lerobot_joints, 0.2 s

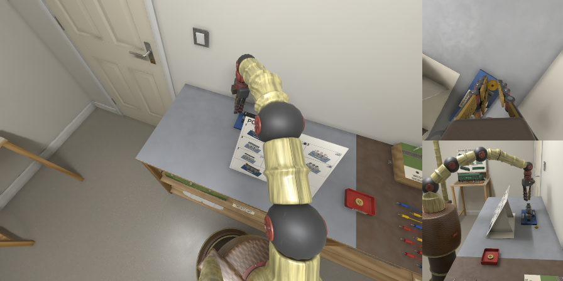R joints -45 53 12 49 0 66 -99, 594 570 121, 0 0 -100, 59 81 0, 23. Torso joints 252. Base. Camera 28 245 885, 36 33 -87, 68 -73 0
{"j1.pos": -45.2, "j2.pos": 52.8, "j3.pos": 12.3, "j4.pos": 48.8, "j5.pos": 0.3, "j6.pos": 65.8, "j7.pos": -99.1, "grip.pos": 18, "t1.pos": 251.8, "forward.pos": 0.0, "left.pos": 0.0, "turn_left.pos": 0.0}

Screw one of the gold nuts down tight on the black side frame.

{"j1.pos": -43.0, "j2.pos": 50.7, "j3.pos": 12.8, "j4.pos": 50.4, "j5.pos": 0.2, "j6.pos": 66.0, "j7.pos": -130.2, "grip.pos": 11, "t1.pos": 251.8, "forward.pos": 0.0, "left.pos": 0.0, "turn_left.pos": 0.0}
